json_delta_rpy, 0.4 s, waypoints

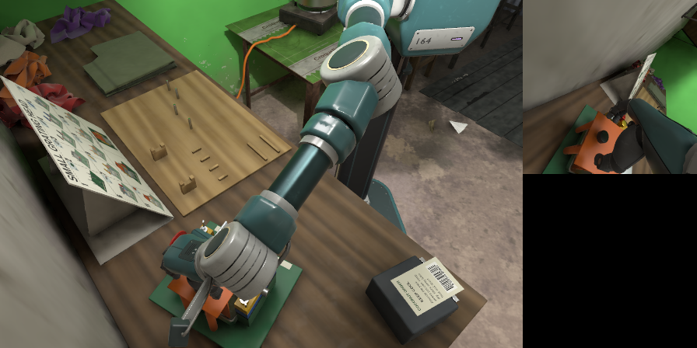R 570 -541 961, -7 5 -100, -60 -80 1, 65, tips 15 7 124, 24 87 125, 6 87 125, -10 40 66, -21 39 59. Base. Camera 837 -440 1556, -64 4 -77, 8 100 -2

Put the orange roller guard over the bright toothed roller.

{"arm": {"position": {"x": -18.1, "y": 16.6, "z": 58.0}, "thumb": {"thumb_x": -0.1, "thumb_y": 0.0, "thumb_z": -0.2}, "index": {"index_x": -0.1, "index_y": -0.6, "index_z": -0.1}, "middle": {"middle_x": -0.1, "middle_y": -0.3, "middle_z": -0.1}, "ring": {"ring_x": -0.1, "ring_y": -0.1, "ring_z": -0.4}, "little": {"little_x": -0.1, "little_y": -0.8, "little_z": 0.7}}}
